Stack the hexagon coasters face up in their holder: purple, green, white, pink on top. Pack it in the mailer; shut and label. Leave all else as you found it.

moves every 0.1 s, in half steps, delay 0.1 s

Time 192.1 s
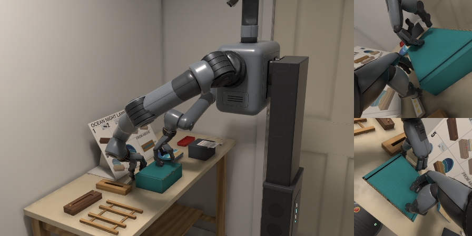C516 R485663625530595495411530534042t517518624i526575625m506578624r487540565e554584683 L451677620503598518449517416056t517490624i527416625m506417625r487460567e469576535

R504510499512500531500 Li500501500
R506512497512500535500
R506512497512500535500i500503500
R506512497512500533500
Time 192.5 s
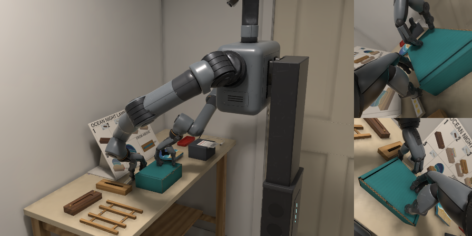C516 R485664625508600503407506536046t517515624i526577625m506578624r487540566e558587683 L451677620503598518449517416056t517490624i527417625m506417625r487460567e469576535

R504510498512500529500e513516490
R502508500509500523500i500499500e507512493
R502512502506500515500t501502500e505510493
R500516502
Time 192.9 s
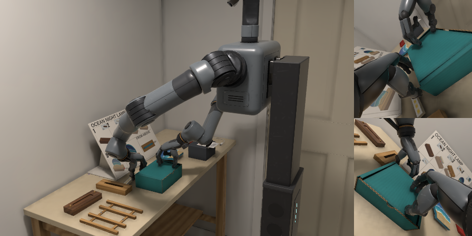C516 R485664625487599511408484535049t515513624i527580625m506578624r487540566e562590682 L451677620503598518449517416056t517490624i527417625m506417625r487460567e469576535

Rt502503500i500499500
Rt503503500
hold
R499514506t504503500 L496500501i500500499
R499504506t504503501 L487496506
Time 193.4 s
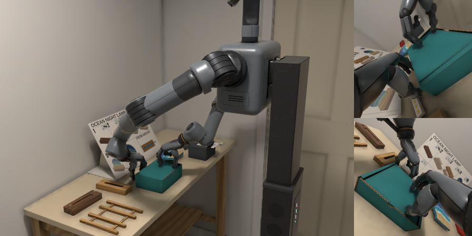C516 R485664625485598511408482535047t515514623i526578625m506578624r487540566e562591682 L451677620503598518449517415056t517490624i527417625m506417625r487460567e469576535

R497490504t504503501 L479488511
R496470502 L481466508i500499500
R498456500t499500500 L486444500
R502460500t498499500 L491428493i500500501e478450472
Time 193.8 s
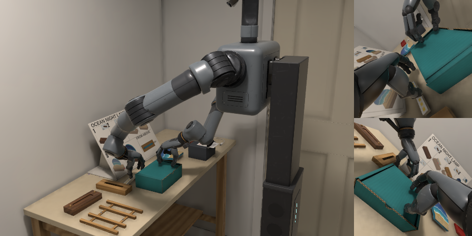C516 R485662625484598512408481535044t519517624i526578625m506578624r487540566e562590683 L448673621503598518449517416056t517490624i527417624m506417625r487460567e468575536

R502472498t498498500 L493424491e480444470
R500486498 L495424495e484448470
R500496500 L498430498e489454473
L498444500e492462483
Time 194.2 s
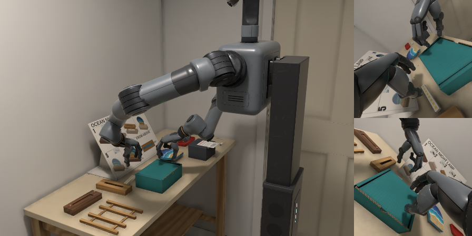C516 R485655625484598512408480535046t517516624i526578625m506578624r487540566e562588684 L446657620503598518449517415056t517490624i527417625m506417625r487460567e464563529

L500462500
L502480500
hold
hold
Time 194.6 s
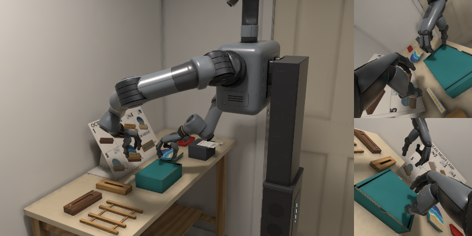C516 R485655625484598512408480535046t517516624i526578625m506578624r487540566e563588684 L446648620503598518449517415056t517490624i527417625m506417625r487460567e462557526

hold
B496500500
L500500500 B484500500
B468500500
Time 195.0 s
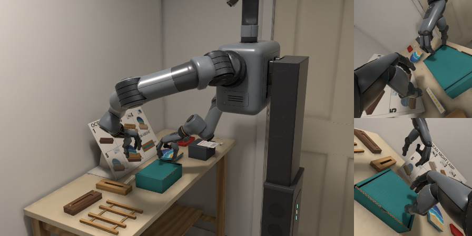C516 R485655625484598512408481535046t517516624i526578625m506578624r487540566e563588684 L447648620504598518449518416056t517490624i527417625m506417625r487460567e463557526

B456500500
B450500500
B451500500
B459500500
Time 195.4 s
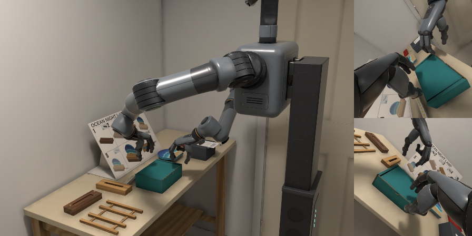C516 R503655615484598512408480535046t517516624i526578625m506578624r487540566e578588676 L465648610503598518449518416056t517490624i527417625m506417625r487460567e478557517

B473500500
hold
hold
hold
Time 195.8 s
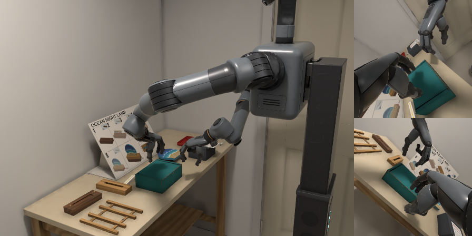C516 R512655610483598512408480535046t517516624i526578625m506578624r487540566e589588669 L473648605503598519449518416056t517490624i527417625m506417625r487460567e489557511

hold
R506496497500500502500
hold
R502500500
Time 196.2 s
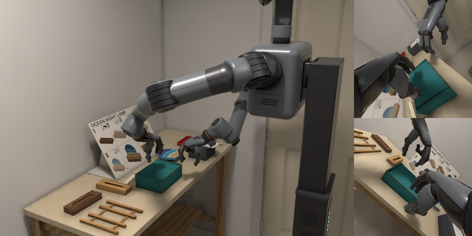C516 R511655611483598512409480535046t517516624i526578625m506578624r487540566e589588670 L472648605503598519449518416056t517490624i527417625m506417625r487460567e489557511

hold
hold
hold
R514500512t500502500 L502500498500494500500t500498500i500501500m500501500
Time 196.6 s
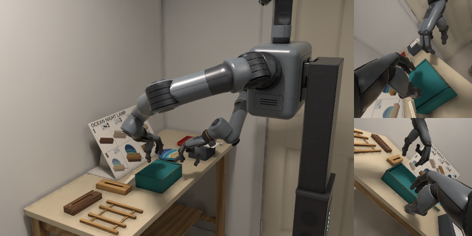C516 R511655611483598512409480535046t517516624i526578625m506578624r487540566e589588670 L472648606503598518449518416056t517490624i527417625m506417625r487460567e489557511

R528500531i500498500m500498500 L499500496498486500500t500495500i500502500m500503500r500500499
R545502553t500504499 L495502495498480498500t500499500m500502500r500499500
R555504570t500502500e558462547 L493504495498474498500t500496500i500505500m500505500
R562506577t500502500e565452548 L493506493496472499500t500496500m500505500
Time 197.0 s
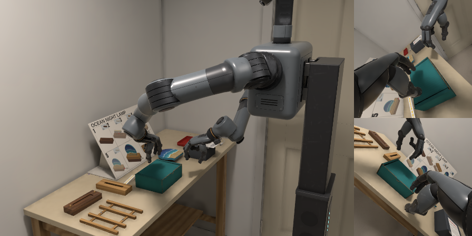C516 R518656619483598512408480535041t517519623i526576625m506576624r487540566e596585675 L471649604502598517460517410051t517487624i527419625m506419625r487460567e489556510

R564504579498502500500t500506500i500497500m500498500r500500499e572450543 L493504493496474499500i500505500m500505500
R562504575497510506500t499500500i500499500m500500501r500500501e574460531 L493504493498472498500t500496500i500505500m500505500r500501500
R557504567494522513500t500504500i500497500m500498500r500500499e571472517 L495504495498472498500t500496500i499506500m500505500
R547504553486536520500t500499500m500498500r500500501e561492502 L495504493496472499500t500496500i500505500m500505500
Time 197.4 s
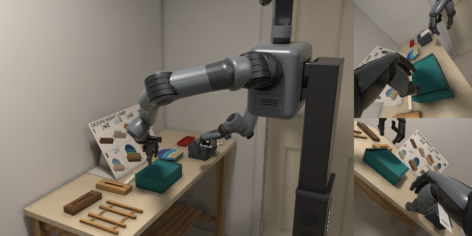C516 R532656636480597511411477540037t517521624i526575625m506576625r487540566e611575684 L470650603500599515481515403040t517482624i526426625m506426625r487460567e488551509

R538504542483546526500t500503500r500499500e549510492 L493506493496472499500t500495500i499506500m500505500
R528504531484550530500t500507499i500497500m500496499r500500498e536526483 L493506495498474498500t500495500m500504500
R521504524484552530500t500499500i500499500m500498500r500500501e528534478 L493506495498474498500t500495500i500505500m500505500
R518504518484552530500t500497500r500500501e521538475 L491506493496472499500t500494500m500504500
